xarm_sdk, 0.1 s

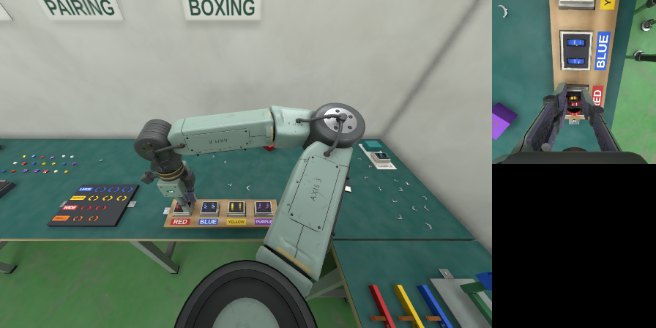R 519 186 50, 0 -1 -100, -100 -1 0, 23. Base. Head 0 45. Camera 237 0 506, 71 0 -71, 0 -100 0
arm.set_servo_cartesian([519.3, 186.3, 50.2, -179.8, -0.3, -89.4])
arm.set_gripper_position(164)
base.move(0.0, 0.0, 0.0)
head.move(-0.1, 45.0)

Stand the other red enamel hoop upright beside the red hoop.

arm.set_servo_cartesian([519.2, 186.3, 47.4, -179.8, -0.3, -89.4])
arm.set_gripper_position(151)
base.move(-0.1, 0.0, 0.0)
